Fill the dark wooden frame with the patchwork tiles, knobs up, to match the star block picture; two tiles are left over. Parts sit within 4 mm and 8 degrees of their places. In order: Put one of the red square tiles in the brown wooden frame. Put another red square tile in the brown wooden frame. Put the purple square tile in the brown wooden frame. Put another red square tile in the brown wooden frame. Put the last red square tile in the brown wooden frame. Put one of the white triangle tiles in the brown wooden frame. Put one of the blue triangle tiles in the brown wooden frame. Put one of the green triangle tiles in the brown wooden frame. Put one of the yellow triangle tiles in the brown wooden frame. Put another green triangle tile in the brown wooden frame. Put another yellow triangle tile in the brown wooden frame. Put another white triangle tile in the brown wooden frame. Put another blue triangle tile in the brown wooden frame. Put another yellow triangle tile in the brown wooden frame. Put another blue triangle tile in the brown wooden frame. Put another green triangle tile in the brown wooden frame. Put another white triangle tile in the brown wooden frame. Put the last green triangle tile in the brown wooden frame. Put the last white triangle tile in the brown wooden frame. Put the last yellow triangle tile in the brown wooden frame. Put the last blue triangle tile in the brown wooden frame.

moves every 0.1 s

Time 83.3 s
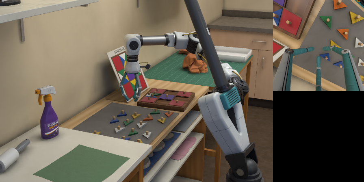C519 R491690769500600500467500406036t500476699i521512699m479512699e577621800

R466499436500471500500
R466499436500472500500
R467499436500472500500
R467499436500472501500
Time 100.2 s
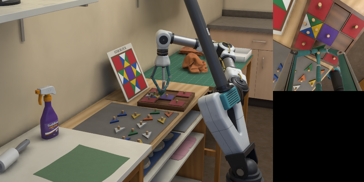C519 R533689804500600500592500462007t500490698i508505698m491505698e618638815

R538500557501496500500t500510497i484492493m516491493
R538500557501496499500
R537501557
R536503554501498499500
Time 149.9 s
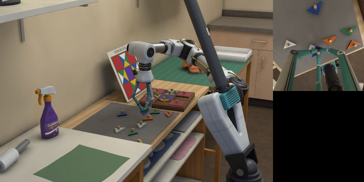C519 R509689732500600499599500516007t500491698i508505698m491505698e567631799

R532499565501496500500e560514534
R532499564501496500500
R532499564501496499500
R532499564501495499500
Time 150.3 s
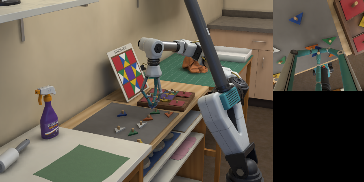C519 R519689754499600500598501521007t500491698i508505698m491505698e587635810

R532499564501495499500
R532499565500496499500e559517514
R532499565500496500500t500509497i484492493m516490493
R532501565501497500500
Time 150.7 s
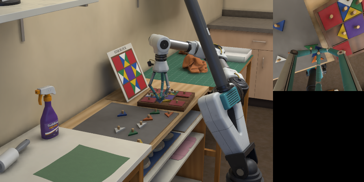C519 R530690776500600499597500526007t500491698i508505698m491505698e606641815

R531505561501497500500
R524513549
R517519533
R508520517
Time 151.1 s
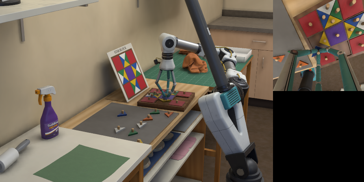C519 R538693794500600499596501528007t500490698i508505698m491505698e621647816

R503516506
R501509501
hold
hold
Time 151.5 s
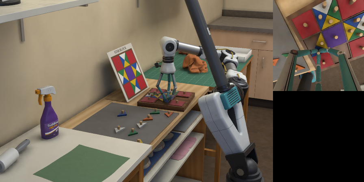C519 R539698796500600500596500528007t500490698i508505698m491505698e622649817

R500499498
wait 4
R500498498
hold
hold
hold
R500499498
R500503498
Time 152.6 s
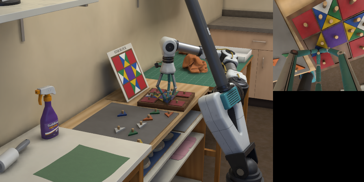C519 R539698796500600500596500528007t500490698i508505698m491505698e622649817

R500506498
R502507499
R503504499
R503502499
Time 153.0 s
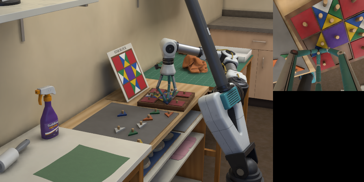C519 R539700796500600500596500528007t500490698i508505698m491505698e623650817

R501501499
hold
R500500499
hold
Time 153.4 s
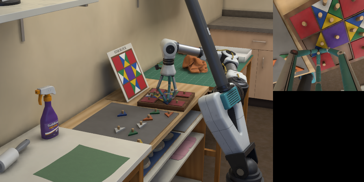C519 R540701796500600500596500528007t500490698i508505698m491505698e623650817

hold
Rt500505498i492496497m508495497
Rt500501500i500500501m500500501
Rt500499500i501501500m499501500
Rt500499500i501501500m498501500
R501499499t500498499i502501499
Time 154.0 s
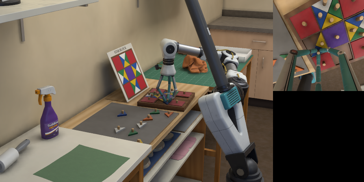C519 R540701796500600500596500528010t500488698i509505699m490506699e623650817

R501497499t500497500i502501500m498501500
R501489499t500491501i510506501m491505501e500494499
R499480497t500490501i510506501m489507501
R495472489501503500500t500492501m492505501
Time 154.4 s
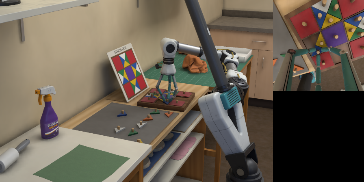C519 R540699796500600500596500528023t500482699i515509699m484508699e623648816

R490471480501508500500t500496500
R484477470500513500500
R480485463500518500500t500499500
R477492459500520500500
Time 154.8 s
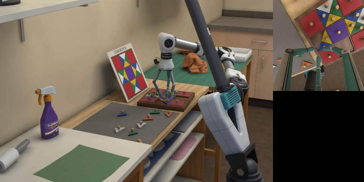C519 R535691788500600500599500516035t500476699i521512699m479512700e616644816

R477497457500521500500
R477500456500521500500e465488495
R478505458500522500500
R480512462500522500500
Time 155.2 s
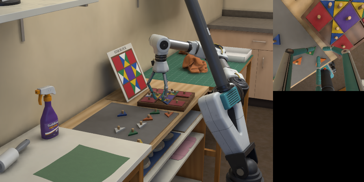C519 R528691774500600501600500492035t500476699i521512699m479512700e603640815

R483519468500521500500
R489520479499518500500
R495516489499515500500
R499508496
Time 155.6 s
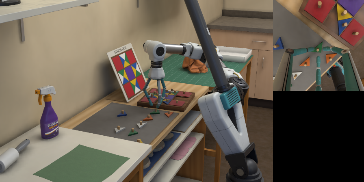C519 R523696767501600500596499473035t500476699i521512699m479512700e596640813

R500503498500505501500
R500500499
hold
hold
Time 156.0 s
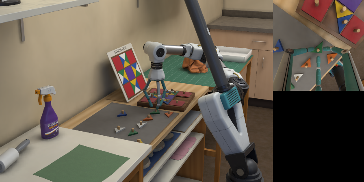C519 R523698766500600500594500467035t500476699i521512699m479512700e597640814

hold
R499506498t500502500i498499500m503499500
R499512498500501500500t500508500i493496500m508496500
R499515498t500511500i490494500m511494500
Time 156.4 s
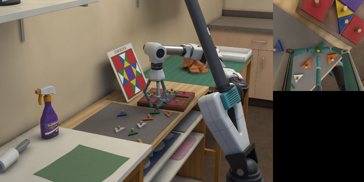C519 R523699766500600500594500467033t500477699i520511699m480511700e596641814

R499512499t500511500i490494500m510494500
R500507498500501500500t500503499i496498499m505497498
Rt500507498i491495497m510494496
Rt500499500i499500500m501500500
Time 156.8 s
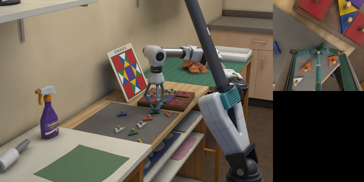C519 R523703766500600500594500466011t500488699i510506699m491506699e596643814

R500499499t500505499i494496498m506496498
Rt500509497i487493495m512493495
Rt500513496i483490493m517490493
Rt500512496
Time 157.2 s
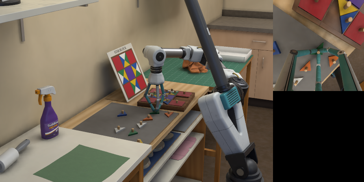C519 R523703766500600500594500465007t500490698i509505699m493504698e596643814

hold
hold
R500489499
R500479499
R501469503
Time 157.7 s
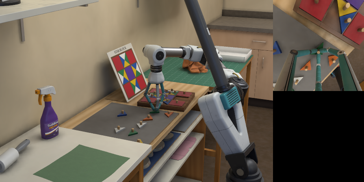C519 R523701766500600500594500465007t500490698i509505699m493504699e596642814

R502465508e505488498
R504470519500497500500e512491500
R505477529500493500500
R506486536500489500500
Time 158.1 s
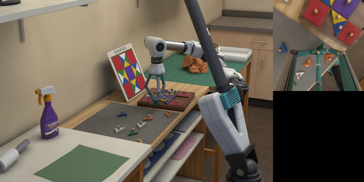C519 R524691771500600500595500468007t500490698i509505699m493504699e599638814

R507491540501485500500
R507495540501483500500
R507498540501483500500
R507501540501485500500
